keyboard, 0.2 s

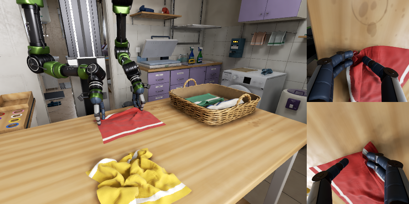R -260 361 691, 5 99 -11, -17 12 98, 43, tips 0 -31 146, 12 29 147, -12 29 147. L -78 365 848, 8 99 -11, 53 -14 -84, 20, tips 0 18 144, 12 -19 146, -12 -19 145. Base. Camera 1263, 0 36 93, 100 0 0

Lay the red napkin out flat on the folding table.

R> a2 f1 w3 z3 middle 0 1 0 L> a2 w2 z2 thumb 0 0 1 middle 0 -1 1
